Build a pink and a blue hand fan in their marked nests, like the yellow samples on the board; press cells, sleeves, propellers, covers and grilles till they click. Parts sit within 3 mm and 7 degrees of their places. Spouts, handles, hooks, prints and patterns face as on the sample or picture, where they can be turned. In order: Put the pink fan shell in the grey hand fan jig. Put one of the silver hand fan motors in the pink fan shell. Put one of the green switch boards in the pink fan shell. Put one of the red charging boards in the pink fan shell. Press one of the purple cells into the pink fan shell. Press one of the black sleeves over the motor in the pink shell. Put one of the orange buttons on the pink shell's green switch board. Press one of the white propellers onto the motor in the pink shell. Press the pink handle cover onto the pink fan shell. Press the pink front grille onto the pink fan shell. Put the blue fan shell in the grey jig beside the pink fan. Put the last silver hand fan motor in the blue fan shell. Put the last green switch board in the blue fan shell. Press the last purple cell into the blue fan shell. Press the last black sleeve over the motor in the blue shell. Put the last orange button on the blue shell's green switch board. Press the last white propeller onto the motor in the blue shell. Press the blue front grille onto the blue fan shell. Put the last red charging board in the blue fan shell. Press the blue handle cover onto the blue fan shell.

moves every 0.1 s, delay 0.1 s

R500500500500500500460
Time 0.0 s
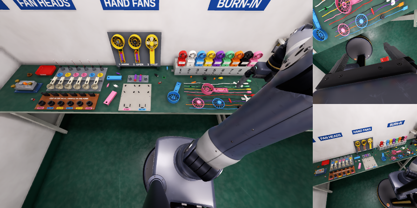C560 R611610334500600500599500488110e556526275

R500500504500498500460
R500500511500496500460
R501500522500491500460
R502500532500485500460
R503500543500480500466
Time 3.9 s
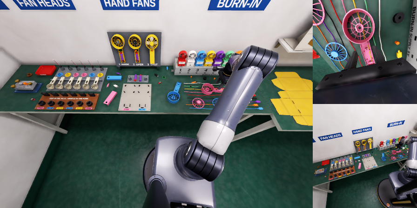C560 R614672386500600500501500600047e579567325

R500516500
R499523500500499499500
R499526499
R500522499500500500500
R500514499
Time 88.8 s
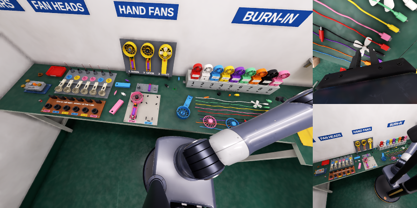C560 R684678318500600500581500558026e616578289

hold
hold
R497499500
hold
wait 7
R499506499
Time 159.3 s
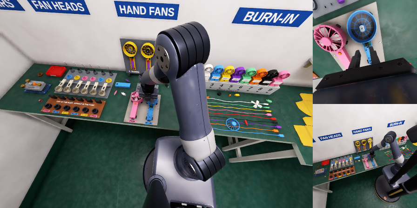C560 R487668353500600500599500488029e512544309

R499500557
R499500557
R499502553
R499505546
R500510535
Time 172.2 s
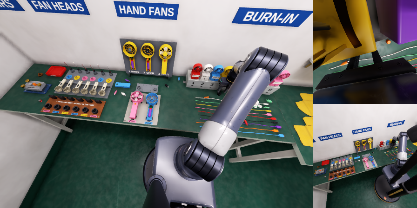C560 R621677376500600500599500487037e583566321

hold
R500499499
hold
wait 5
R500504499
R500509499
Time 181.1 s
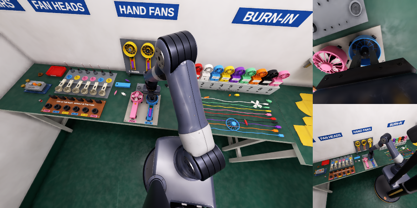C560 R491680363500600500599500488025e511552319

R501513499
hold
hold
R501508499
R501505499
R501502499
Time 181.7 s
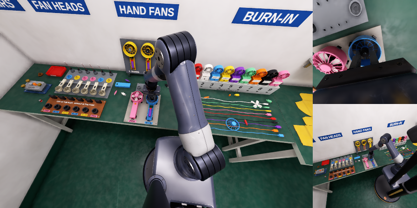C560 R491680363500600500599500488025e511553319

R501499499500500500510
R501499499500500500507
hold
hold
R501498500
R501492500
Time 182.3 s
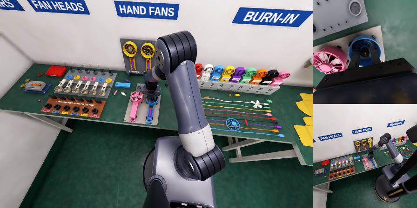C560 R491680362500600500599500488032e512552319

R502484499
R508477499
R517475500500500500491
R532479502
R544487503
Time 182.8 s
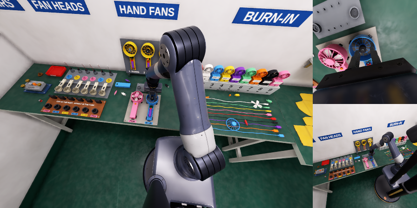C560 R496670363500600500599500488027e518545314

R553494503
R559498504
R561499504
R561499504
R561500503
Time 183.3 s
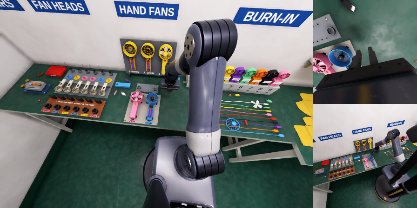C560 R526668365499600500599501488023e535542314

R559500503
R560500504
R560500504
R560500504
R559499504
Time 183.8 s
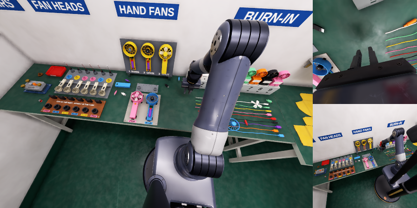C560 R559668367499600500599501488023e552544315

R561499504
R560500504
R561500504
R560500504
R560500504
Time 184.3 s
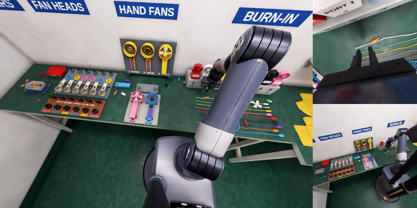C560 R592668370500600500599500488023e569550316

R560500504
R560499504
R559500504
R557502504
R551505503
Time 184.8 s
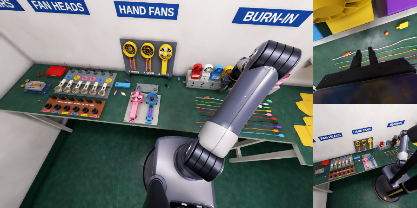C560 R624668372500600500599500488023e585562317

R540512502
R527519501
R513519501
R504515500
R500508500
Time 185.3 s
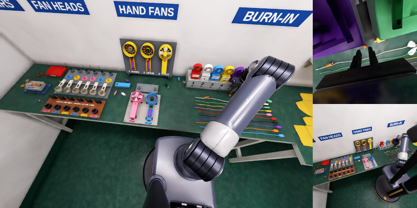C560 R640676373500600500599500488023e594574319

hold
hold
R499499499500501500500
hold
R499499499
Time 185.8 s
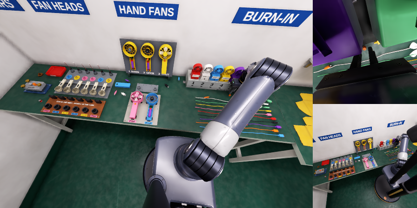C560 R641678373500600500599500487023e594575319

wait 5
R499504499
R499509499
R499512499
R500513499
R500511499
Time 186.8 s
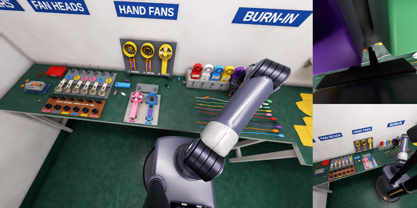C560 R640682373500600500599500487023e595577320

R499508499
hold
hold
R500499499500500500486
hold
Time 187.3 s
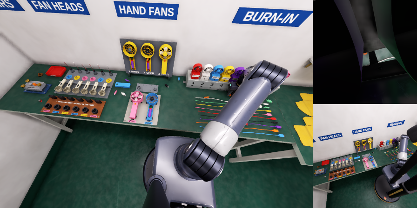C560 R640685373500600500599500487023e595579320

hold
hold
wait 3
R499499500
R498499500
R498499499
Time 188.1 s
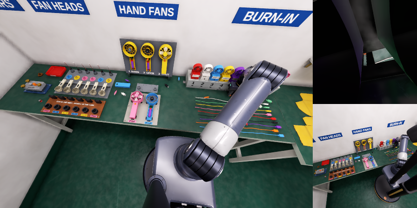C560 R640685373500600500599500487011e595579320

hold
hold
hold
R499491499
R499482499
R495471499
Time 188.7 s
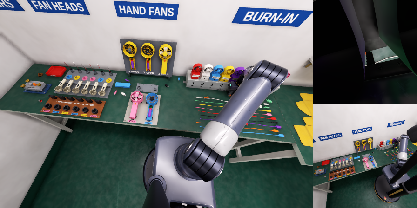C560 R640683373500600500599500487011e594576320

R488465498
R477466495
R465475493500500500500
R453486491
R443494490
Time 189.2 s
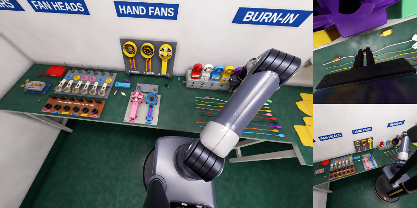C560 R628668371500600500599500487011e583559316

R439498489
R437499488
R439499488
R438499489
R438499489
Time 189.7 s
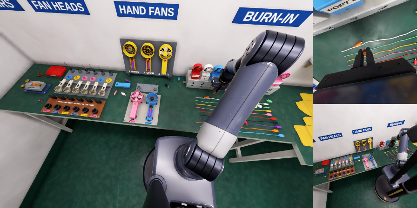C560 R591667365501600500599499487011e566547313

R439500489
R439500489
R438499488
R438499488500499500500
R439499489
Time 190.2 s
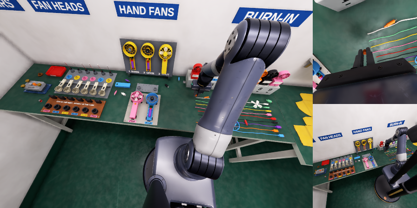C560 R561667360501600500599499487011e549540310

R439499489
R438500489500500501500
R440500489
R440499490
R438499489
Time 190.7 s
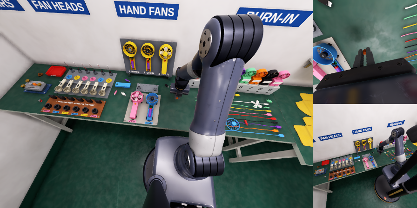C560 R524667354501600500599499488011e531538307

R438500489
R441501490
R444503491
R455508493
R469514495
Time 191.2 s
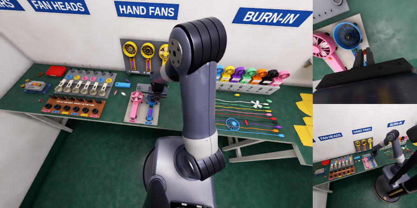C560 R495668349501600500599499488011e515540306

R483516497
R494515499
R500508500
R501503500
hold
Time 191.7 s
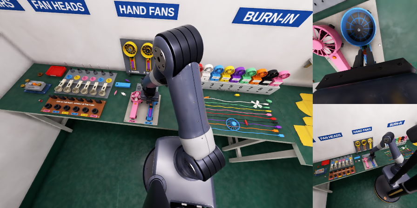C560 R488675348500600500599500488011e511544309

hold
hold
hold
R502499500
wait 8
R501500499
R501502499
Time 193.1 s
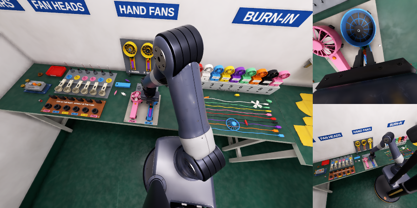C560 R489675348500600500599500488011e511544309

R501504499
R501505500
R501505500
R501504499
R501503499
